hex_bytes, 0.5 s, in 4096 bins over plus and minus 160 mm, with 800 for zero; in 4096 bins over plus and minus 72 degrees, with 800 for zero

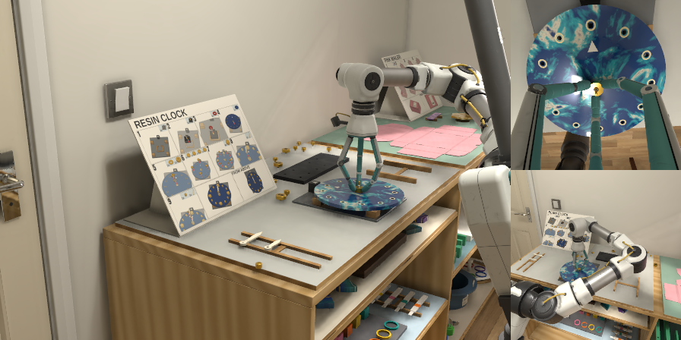R 279 528 1520, 0 100 0, 93 0 36, 18, tips 0 -16 199, 14 7 199, -13 7 199. Base. Camera 1418, 0 30 95, 100 0 0

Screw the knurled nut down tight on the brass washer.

7FF8057FF8077FDE25FB280080C7F27EE7F47F18177F27F1800800800
